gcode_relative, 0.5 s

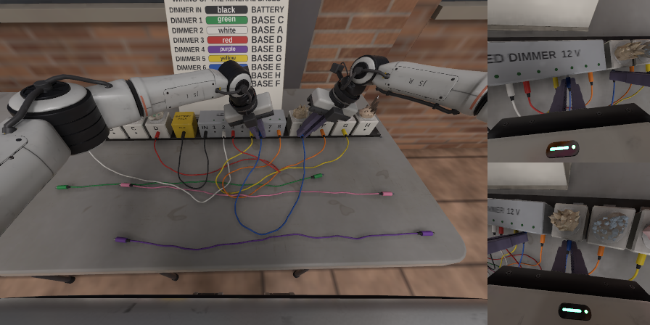R 621 -202 50, 19 32 -93, 3 -95 -32, 11. L 616 -55 51, 28 -30 -91, 2 -95 32, 11. Base. Head 0 53. Camera 142 0 506, 61 0 -79, 0 -100 0

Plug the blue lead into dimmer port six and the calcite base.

T1 G91 G1 X9.7 Y0.2 Z0.9 A0.0 B0.0 C0.0 S0.0
T2 G91 G1 X9.6 Y0.5 Z1.5 A0.0 B0.0 C0.0 S0.0
